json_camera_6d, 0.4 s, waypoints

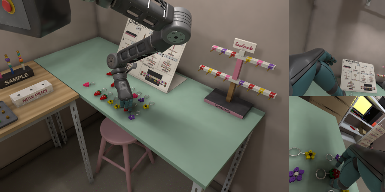R -78 54 1086, 0 79 61, 30 59 -75, 23, tips 14 21 124, 15 73 126, 6 44 74, -10 40 66. L -542 -370 1126, 83 54 15, -45 79 -41, 96, tips 15 12 123, 21 -106 124, 4 -106 125, -13 -107 122. Base. Camera 724, 0 -79 -61
{"right": {"position": [-0.078, 0.054, 1.086], "rotation": [0.955, -0.180, 0.235, 0.296, 0.586, -0.754], "gripper": 0.023, "thumb": [0.014, 0.021, 0.124], "index": [0.015, 0.073, 0.126], "middle": [0.006, 0.044, 0.074], "ring": [-0.010, 0.040, 0.066]}, "left": {"position": [-0.542, -0.370, 1.126], "rotation": [0.343, -0.271, -0.900, -0.449, 0.794, -0.410], "gripper": 0.096, "thumb": [0.015, 0.012, 0.123], "index": [0.021, -0.106, 0.124], "middle": [0.004, -0.106, 0.125], "ring": [-0.013, -0.107, 0.122]}, "base": [0.000, 0.000, 0.000]}

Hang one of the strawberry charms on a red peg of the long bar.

{"right": {"position": [-0.079, 0.062, 1.092], "rotation": [0.955, -0.180, 0.235, 0.296, 0.587, -0.753], "gripper": 0.007, "thumb": [0.015, 0.028, 0.125], "index": [0.015, 0.067, 0.126], "middle": [0.006, 0.044, 0.074], "ring": [-0.010, 0.040, 0.066]}, "left": {"position": [-0.543, -0.370, 1.126], "rotation": [0.349, -0.266, -0.899, -0.447, 0.796, -0.409], "gripper": 0.096, "thumb": [0.015, 0.012, 0.123], "index": [0.021, -0.106, 0.124], "middle": [0.004, -0.106, 0.125], "ring": [-0.013, -0.107, 0.122]}, "base": [0.000, 0.000, 0.000]}
